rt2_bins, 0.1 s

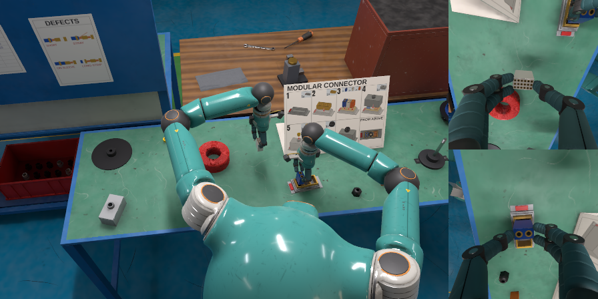R 438 58 84, 2 1 -100, 81 58 2, 29, tips 0 -23 145, 12 24 146, -12 24 146. L 465 240 166, 0 -1 -100, -81 -58 0, 29, tips 0 23 145, 12 -23 146, -12 -23 146. Base. Camera -396 -25 1221, 57 27 -78, 41 -91 -2

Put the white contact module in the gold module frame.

0 128 128 126 128 128 128 226 128 128 128 128 128 128 128 128 128 128 128 128 128 128 128 226 128 128 128 128 128 128 128 128 128 128 128 128
